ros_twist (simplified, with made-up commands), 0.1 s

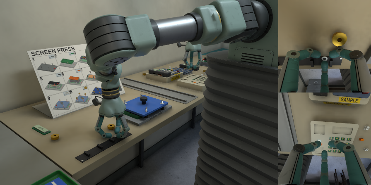R 542 -212 920, 0 0 -100, -24 -97 0, 25, tips 0 -20 147, 18 10 147, -18 10 146. L 303 456 800, -9 -2 -100, 67 -74 -5, 24, tips 0 21 132, 17 -10 132, -17 -10 132. Base. Camera -328 826 1229, 75 -57 -34, -60 -80 0

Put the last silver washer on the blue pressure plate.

right_twist: {linear: {x: 0.000, y: 0.000, z: 0.000}, angular: {x: 0.00, y: 0.00, z: 0.00}}
right_gripper: {position: 0.025}
right_thumb: {thumb_x: 0.000, thumb_y: 0.000, thumb_z: 0.000}
right_index: {index_x: 0.000, index_y: 0.000, index_z: 0.000}
right_middle: {middle_x: 0.000, middle_y: 0.000, middle_z: 0.000}
left_twist: {linear: {x: 0.000, y: 0.000, z: 0.000}, angular: {x: 0.00, y: 0.00, z: 0.00}}
left_gripper: {position: 0.016}
left_thumb: {thumb_x: 0.000, thumb_y: -0.015, thumb_z: 0.000}
left_index: {index_x: -0.011, index_y: 0.004, index_z: 0.000}
left_middle: {middle_x: 0.011, middle_y: 0.006, middle_z: 0.004}
cmd_vel: {linear: {x: 0.000, y: 0.000}, angular: {z: 0.00}}
